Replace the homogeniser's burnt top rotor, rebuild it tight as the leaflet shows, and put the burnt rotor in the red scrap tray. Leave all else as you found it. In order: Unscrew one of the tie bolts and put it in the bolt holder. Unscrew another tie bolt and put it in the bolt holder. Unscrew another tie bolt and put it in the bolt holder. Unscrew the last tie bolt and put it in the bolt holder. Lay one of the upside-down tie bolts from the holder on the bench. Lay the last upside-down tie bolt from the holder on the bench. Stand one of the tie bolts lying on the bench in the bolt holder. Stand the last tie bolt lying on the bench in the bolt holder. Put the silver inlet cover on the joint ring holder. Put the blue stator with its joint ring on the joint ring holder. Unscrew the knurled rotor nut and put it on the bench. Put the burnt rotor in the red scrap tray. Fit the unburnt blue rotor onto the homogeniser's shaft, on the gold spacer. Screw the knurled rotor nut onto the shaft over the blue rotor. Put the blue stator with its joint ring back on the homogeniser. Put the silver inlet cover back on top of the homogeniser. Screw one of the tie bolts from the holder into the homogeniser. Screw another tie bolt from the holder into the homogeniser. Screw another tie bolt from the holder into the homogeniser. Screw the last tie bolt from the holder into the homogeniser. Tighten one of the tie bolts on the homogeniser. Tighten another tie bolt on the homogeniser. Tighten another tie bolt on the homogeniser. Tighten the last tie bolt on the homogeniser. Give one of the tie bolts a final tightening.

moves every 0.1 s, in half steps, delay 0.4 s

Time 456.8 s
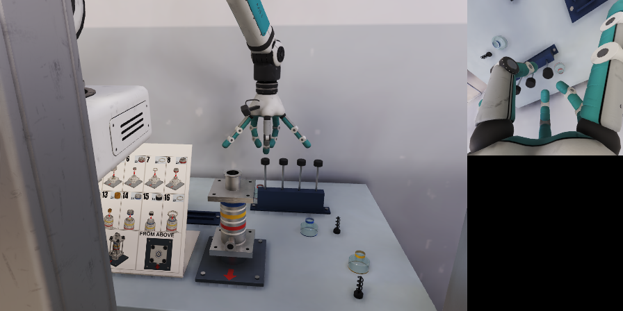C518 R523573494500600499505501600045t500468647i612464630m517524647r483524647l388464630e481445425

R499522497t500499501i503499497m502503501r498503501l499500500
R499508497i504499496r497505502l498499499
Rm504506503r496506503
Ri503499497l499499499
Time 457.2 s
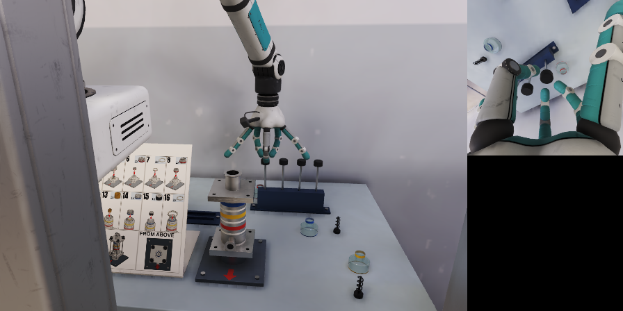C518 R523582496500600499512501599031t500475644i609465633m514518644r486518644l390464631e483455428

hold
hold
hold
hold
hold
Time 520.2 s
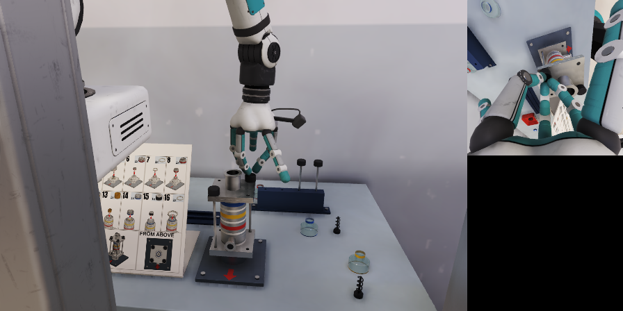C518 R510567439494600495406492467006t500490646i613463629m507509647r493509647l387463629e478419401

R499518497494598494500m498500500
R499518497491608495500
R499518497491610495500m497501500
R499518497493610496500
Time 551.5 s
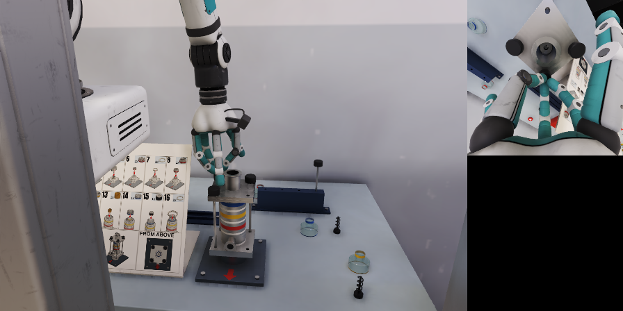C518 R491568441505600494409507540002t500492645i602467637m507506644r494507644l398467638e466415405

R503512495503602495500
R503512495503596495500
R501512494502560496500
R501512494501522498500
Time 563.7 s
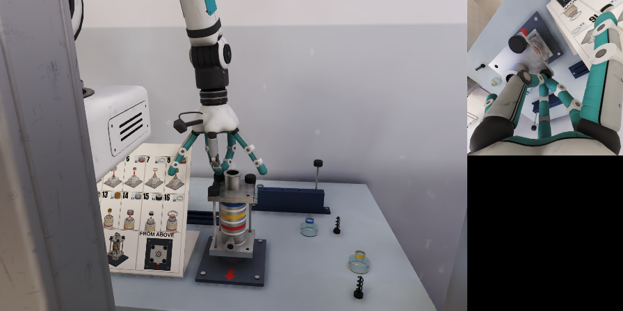C518 R492569441505600494514505599001t500492644i601467638m506505644r493506644l398467638e466415405

R501498498495400504500
R499500497494400506500
R499500497494400506500
R499498497496400507500
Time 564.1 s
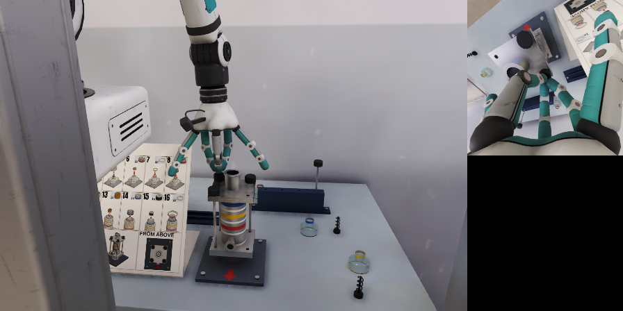C518 R491567441504600494485507599003t500492645i601467638m507507645r493508645l398467638e466415404

R499498497496400507500
R501498498494398506500
R501500498494398506500
R501500498496400507500
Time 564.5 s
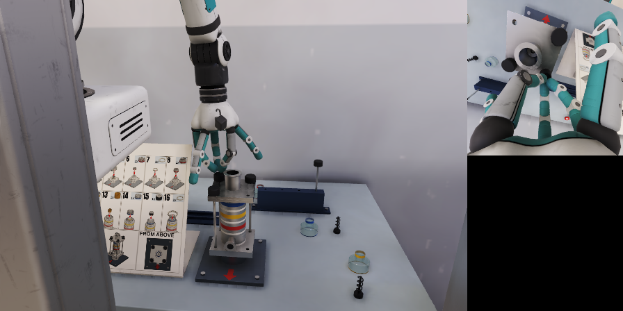C518 R491567441505600494416508554003t500492645i601467638m507507645r493508645l398467638e466414404

R502500496496400507500
R500498496495400504500
R499500497495406504500
R498512499498440504500
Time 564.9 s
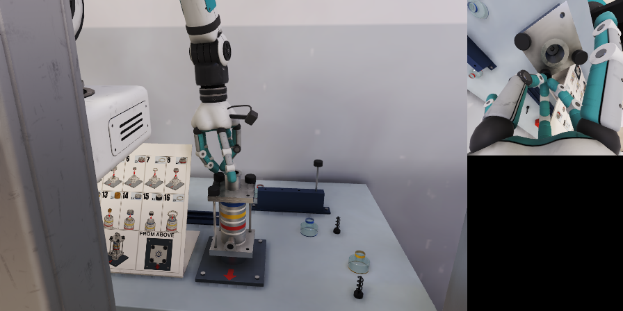C518 R491567441505600494402503483003t500492645i601467638m507507645r493508645l398467638e466415404

R501524498499484502500
R501518498503538499500
R502518496505580496500
R502516496504600493500
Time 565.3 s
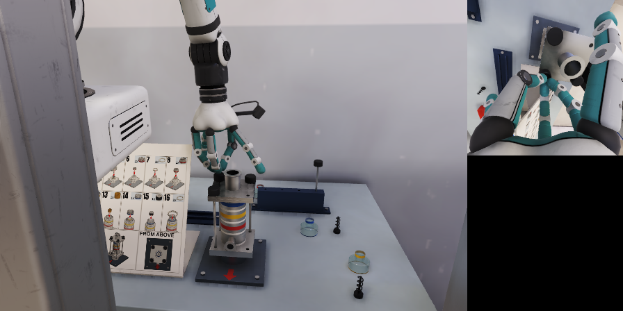C518 R491567441505600494431499428003t500492645i601467638m507507645r493508645l398467638e466415404

R502516496504604493500
R502516496505604496500
R502516496505604496500
R502516496503604495500
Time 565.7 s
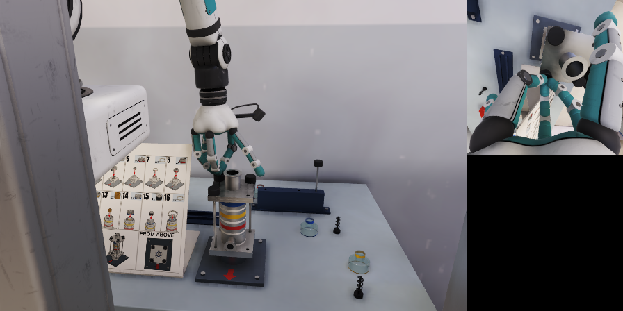C518 R491569441505600495414502449002t500492644i601467638m507507645r493507644l398467638e466415405

R499516497504602493500
R500516496504602493500
R500516496506604494500
R502516496505604496500
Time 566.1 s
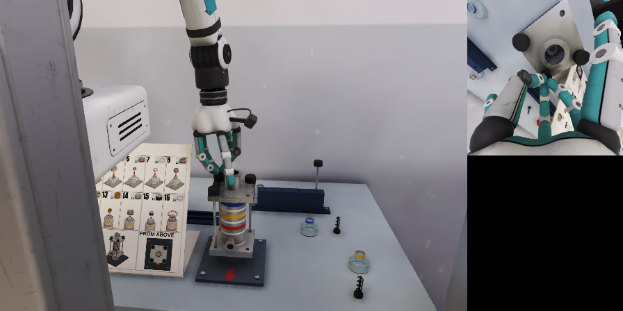C518 R491569441505600495401505513002t500492645i601467638m507506644r494506644l398467638e467415405

R500516496505604496500
R500516496503604495500
R500516496503596495500
R499516497502562496500
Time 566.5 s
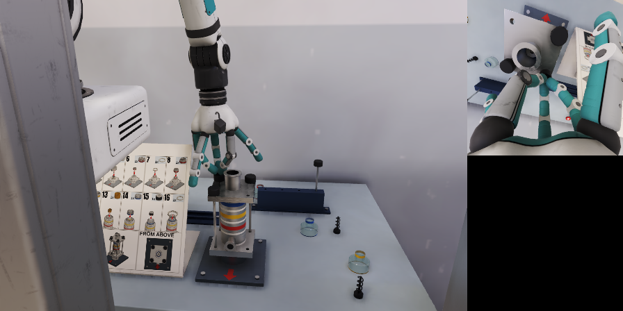C518 R491569441505600495444507582001t500492645i601467638m507505644r494505644l398467638e466416405

hold
R499516497500506500500
hold
hold
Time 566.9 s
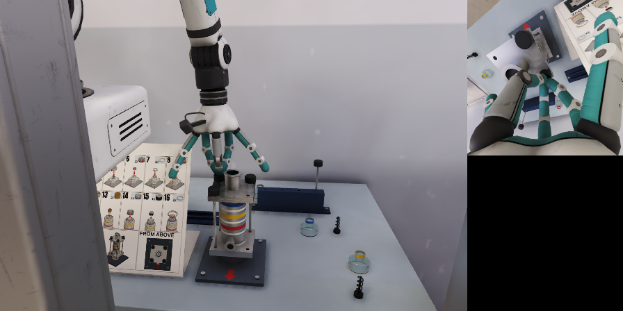C518 R492569441505600494509506599001t500492644i601467638m506505644r493506644l398467638e466416405

R499502497
R499490497500494500500
R499488497498460504500
R499492497497422505500
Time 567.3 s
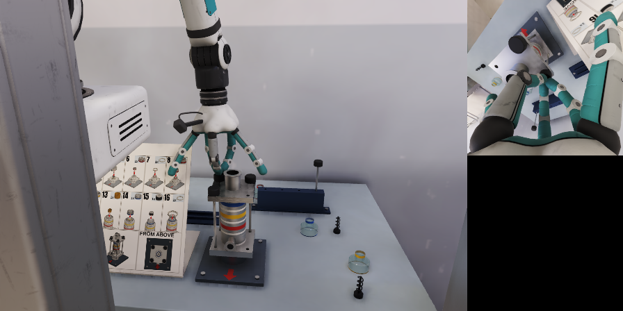C518 R492569441505600494514505599001t500492644i601467638m506505644r493506644l398467638e466416405

R499498497496404507500
R499498497494400506500
R501498498494400506500
R501498498497400505500
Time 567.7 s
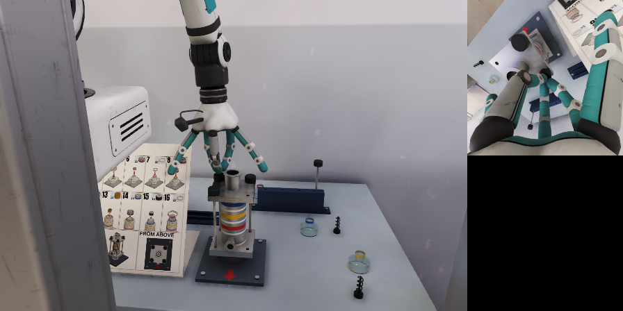C518 R491567441505600494494507600003t500492645i601467638m507507645r493508645l398467638e466415404

R502500496497400505500
R500500496494398506500
R499500497494398506500
R501498498494400506500
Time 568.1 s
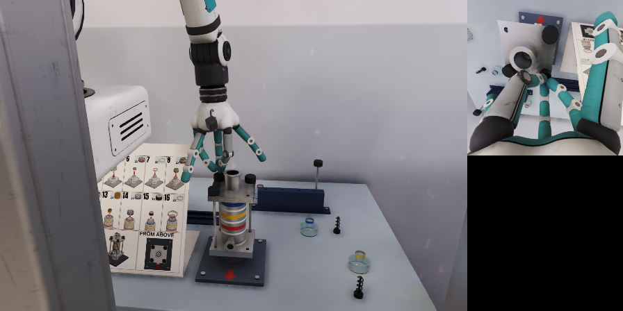C518 R491567441505600494428508569003t500492645i601467638m507507645r493508645l398467638e466415404

R501498498494400506500
R499498497496400507500
R499500497496400507500
R501502498497406505500
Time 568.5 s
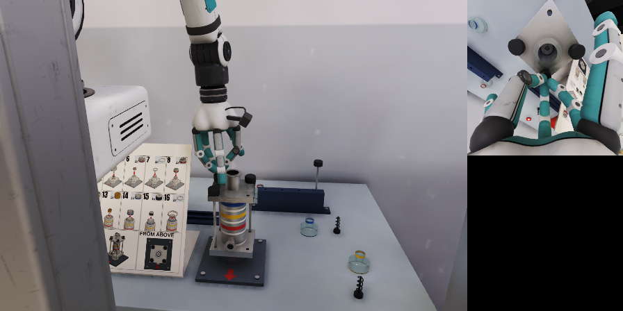C518 R491568441505600494400505501003t500492645i601467638m507507645r493508645l398467638e466415404

R501514498498440504500
R499522497500484500500
R499518497502538496500
R500518496503580495500
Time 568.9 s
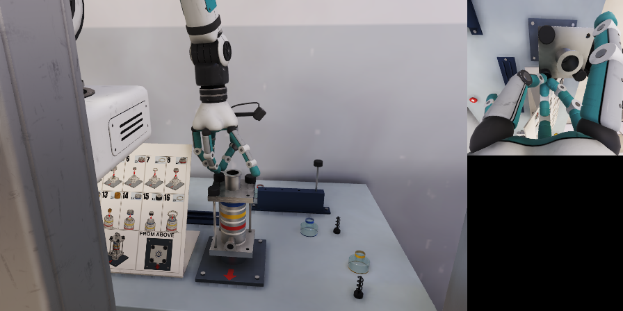C518 R491567441505600494419500441003t500492645i601467638m507507645r493508645l398467638e466415404

R502518496505600496500
R500516496505604496500
R500516496505604496500
R499516497503604495500
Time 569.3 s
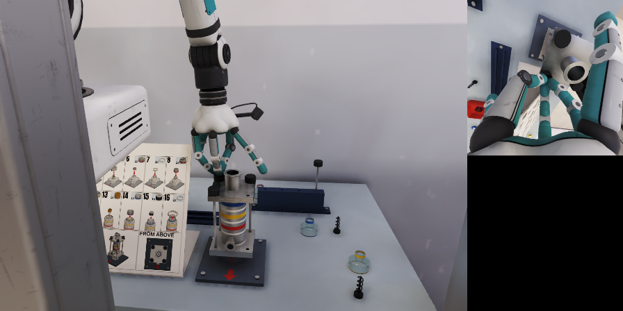C518 R491569441505600495430500429002t500492644i601467638m507507645r494507644l398467638e466415405

R499516497503604495500
R500516496504602493500
R500516496506602494500
R500516496505604496500
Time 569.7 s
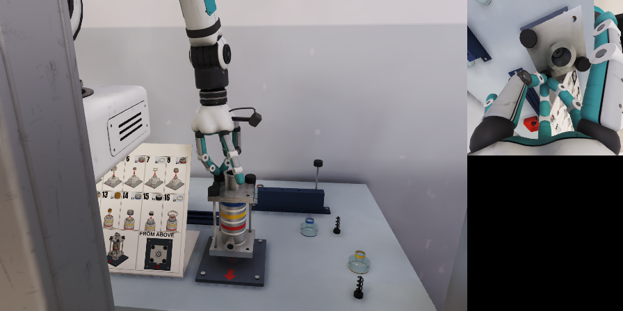C518 R491569441505600495400505494002t500492645i601467638m507506644r494507644l398467638e467415405

R502516496505604496500
R500516496503604495500
R499516497503604495500
R499516497505596496500
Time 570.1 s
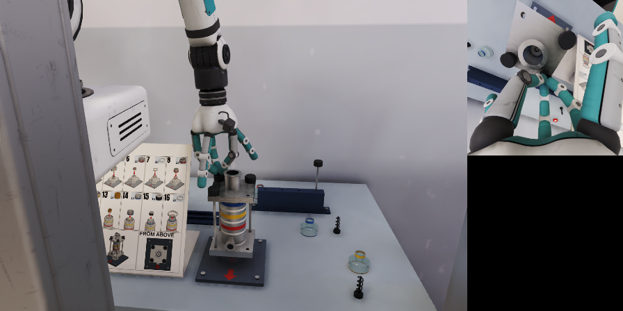C518 R491569441506600495423508563001t500492645i601467638m507505644r494506644l398467638e466416405

R499516497504562497500
hold
R499516497500506500500
hold
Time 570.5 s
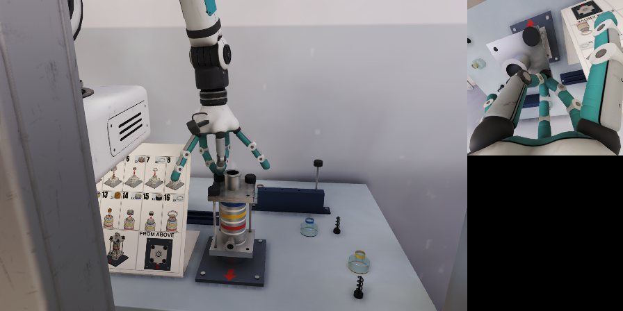C518 R491569441505600494496506600001t500492644i601467638m507505644r493505644l398467638e467416405

hold
R499502497
R499490497500494500500
R499488497497460501500
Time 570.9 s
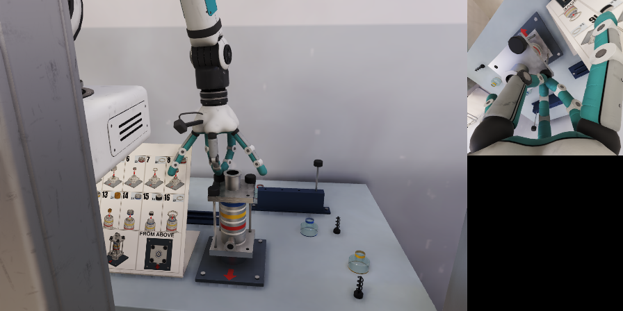C518 R492569441505600494514505599001t500492644i601467638m506505644r493506644l398467638e467416405

R499492497495422504500
R499498497494404506500
R501498498496400507500
R501498498496400507500
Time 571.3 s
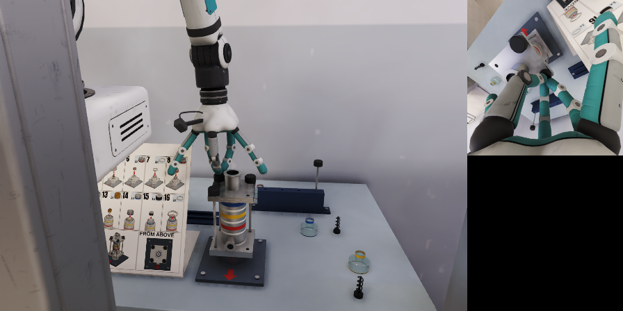C518 R491568441505600494502506600003t500492645i601467638m507507645r493508645l398467638e466415404

R501498498494400506500
R499500497495400504500
R499500497496400507500
R500498496496400507500
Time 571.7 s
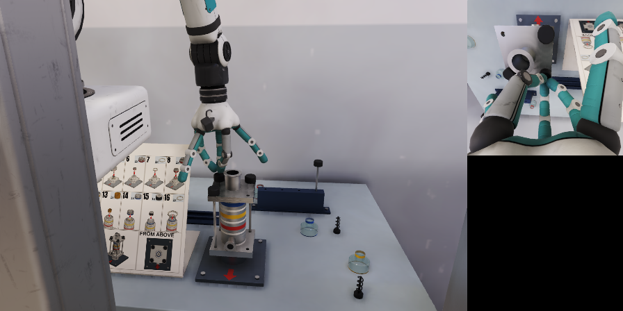C518 R491567441505600494435508575003t500492645i601467638m507507645r493508645l398467638e466415404

R502498496494398506500
R501500498495398504500
R500500500494400506500
R499498497496400507500
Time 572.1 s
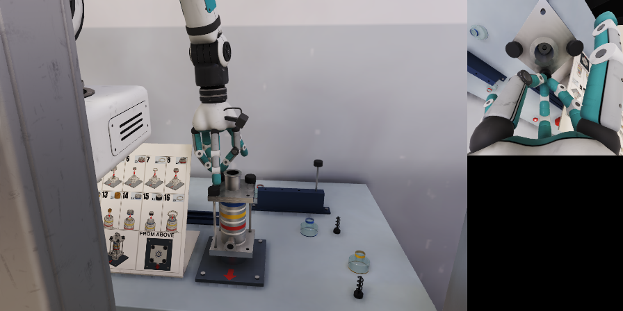C518 R491568441504600494402506520003t500492645i601467638m507507645r493508645l398467638e466415404

R499500497496406507500
R500512496498440504500
R501524498500484500500
R501520498502538496500
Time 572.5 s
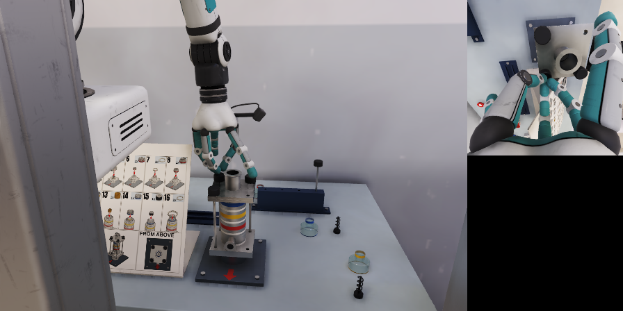C518 R491568441505600494420500440003t500492645i601467638m507507645r493508645l398467638e466415404

R501518498505580496500
R501518498505600496500
R501518498503604495500
R501516498503604495500
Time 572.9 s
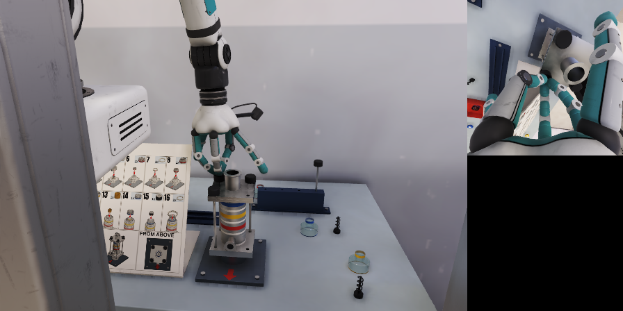C518 R491569441505600494435499424002t500493644i601467638m507507645r493507644l398467638e466415405

R501516498504604493500
R502516496506604494500
R502516496506602494500
R502516496505602496500
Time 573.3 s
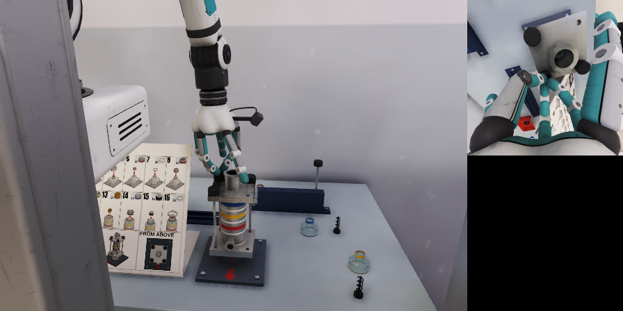C518 R491569441505600494400504494002t500492645i601467638m507506644r494507644l398467638e467416405

R502516496503604495500
R502516496503604495500
R500516496504604493500
R500516496506604494500
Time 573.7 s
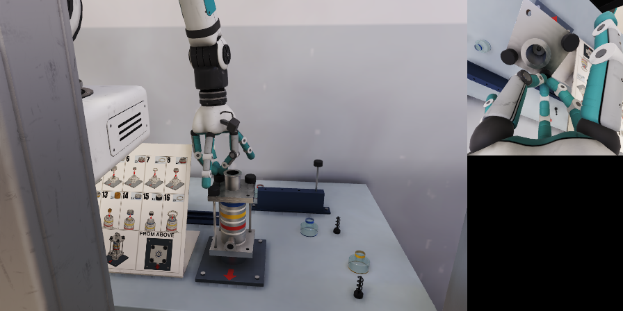C518 R491569441505600495423507563001t500492645i601467638m507505644r494506644l398467638e467416405

R500516496505596496500
R500516496502562496500
hold
R499516497500506500500
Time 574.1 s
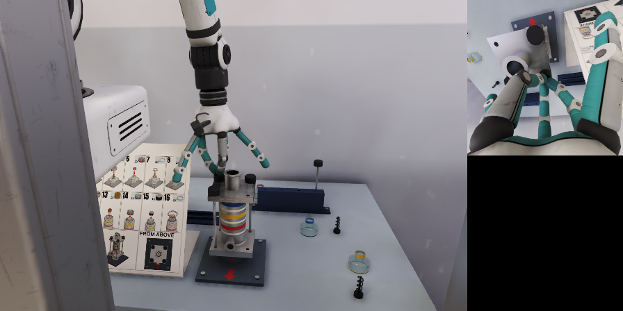C518 R491569441505600494487506599001t500492645i601467638m507505644r493506644l398467638e466416405

hold
hold
R499502497
R499490497499494502500
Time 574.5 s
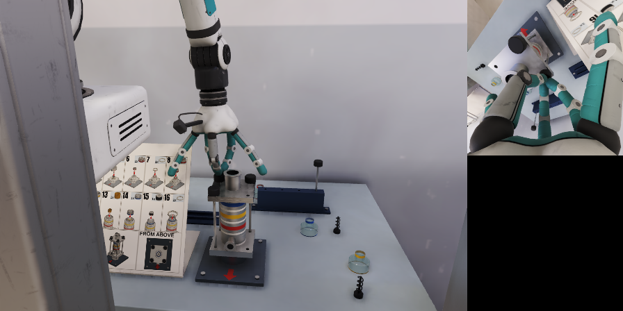C518 R491569441505600494514505599001t500492644i601467638m507505644r493506644l398467638e467416405

R499490497498460504500
R500492496495422504500
R500496496495404504500
R501498498496400507500
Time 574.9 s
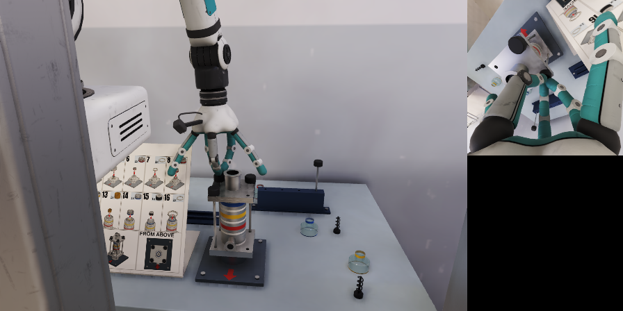C518 R491568441505600494512505599002t500492645i601467638m507506645r493507645l398467638e466415404

R501500498496400507500
R501500498494400506500
R499498497495398504500
R499498497495398504500
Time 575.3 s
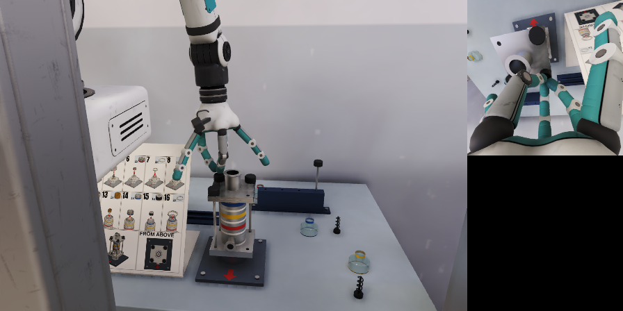C518 R491568441505600494450508586003t500492645i601467638m507507645r493508645l398467638e466415404

R499498497494400506500
R499500497494400506500
R501500498496400507500
R501500498496400507500
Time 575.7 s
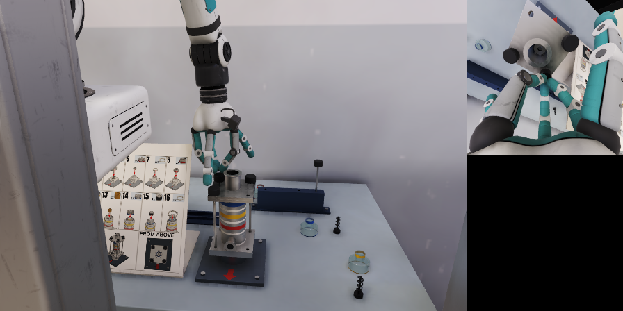C518 R491568441505600494408507537003t500492645i601467638m507507645r493508645l398467638e466415404

R502498496494400506500
R499500497495406504500
R499512497498440504500
R499524497499484502500
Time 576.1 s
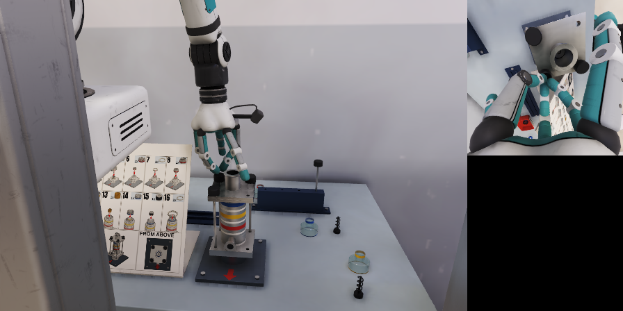C518 R491568441505600494410502457003t500492645i601467638m507507645r493508645l398467638e466415404

R501518498503538499500
R501518498505580496500
R502518496504600493500
R501518498503604495500
